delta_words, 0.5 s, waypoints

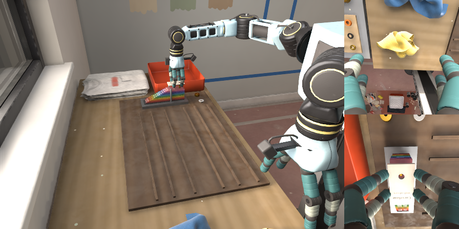R 16 518 1100, 0 100 0, 21 0 -98, 36, tips 18 -26 131, 19 26 131, -19 26 131, -19 -26 131. L 216 362 313, 0 100 0, -25 0 97, 112, tips 19 66 131, 19 -66 131, -19 -66 131, -19 66 131. Base. Camera 1434, -1 54 84, 100 1 0

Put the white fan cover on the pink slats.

R down 23 tipaway 0 close 15t500505499i500492498m500491498r500508498 L right 0 tipaway 0 B500500500
